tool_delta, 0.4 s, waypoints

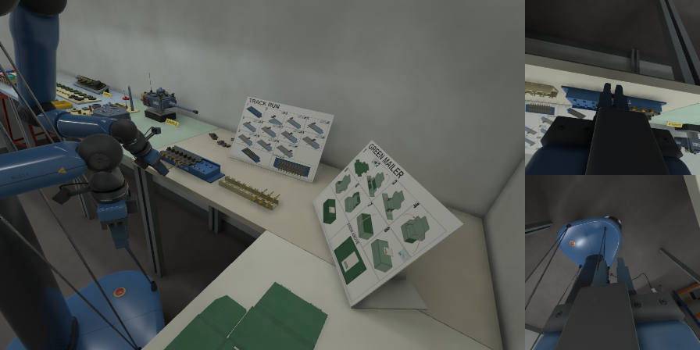R -292 459 453, 0 100 0, 44 0 -90, 18. L -333 500 854, 30 85 44, -83 0 56, 8. Base. Camera 547, 5 49 87, 100 -9 0

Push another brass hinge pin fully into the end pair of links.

R500500500 L503500509499499500492 B500500500
